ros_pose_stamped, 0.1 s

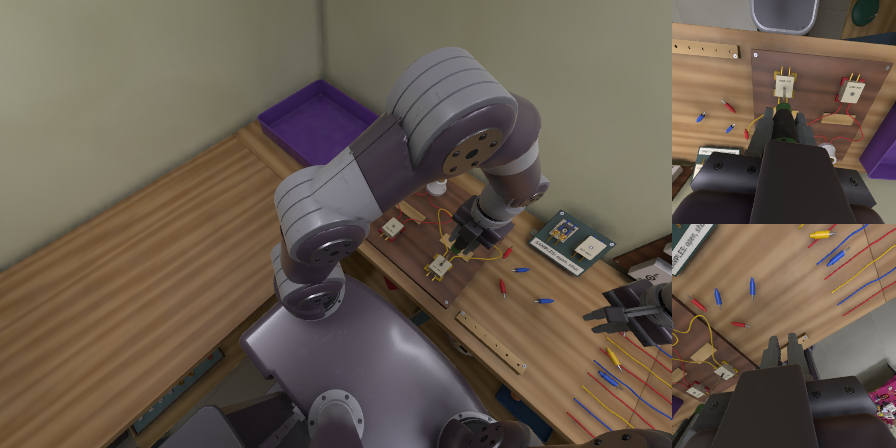R 426 -255 172, 0 0 -100, -45 -89 0, 14. L 383 33 171, 0 0 -100, 10 99 0, 31. Base. Camera -13 46 749, 34 34 -88, 71 -70 0
right_pose: {position: {x: 0.4259, y: -0.2547, z: 0.1716}, orientation: {x: 0.973, y: -0.230, z: 0.002, w: 0.001}}
right_gripper: {position: 0.0140}
left_pose: {position: {x: 0.3833, y: 0.0335, z: 0.1709}, orientation: {x: 0.050, y: 0.999, z: -0.001, w: 0.001}}
left_gripper: {position: 0.0305}
base: {forward: 0.0000, left: 0.0000, turn_left: 0.000}

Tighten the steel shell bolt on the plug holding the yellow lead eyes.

right_pose: {position: {x: 0.4259, y: -0.2546, z: 0.1717}, orientation: {x: 0.973, y: -0.230, z: 0.002, w: 0.002}}
left_pose: {position: {x: 0.3833, y: 0.0334, z: 0.1691}, orientation: {x: 0.053, y: 0.999, z: 0.000, w: 0.002}}
left_gripper: {position: 0.0206}
base: {forward: 0.0000, left: 0.0001, turn_left: 0.000}
